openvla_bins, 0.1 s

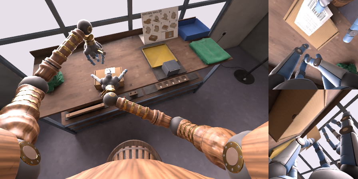R -184 -124 880, -17 -64 75, -6 -75 -65, 0, tips 0 -6 177, 127 0 172, 0 7 178, -123 0 175. L -286 -213 919, 0 52 86, 18 84 -51, 0, tips 0 -28 160, 32 -5 189, -1 -37 190, -32 -3 189. Base. Head -2 59. Camera 862, 0 -52 -86

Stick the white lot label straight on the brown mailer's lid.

122 129 132 128 128 128 0 128 128 128 128 128 128 128 128 128 128 128 128 128 128 128 128 128 128 0 128 128 128 128 128 128 128 128 128 128 128 128 128 128 128 128 128
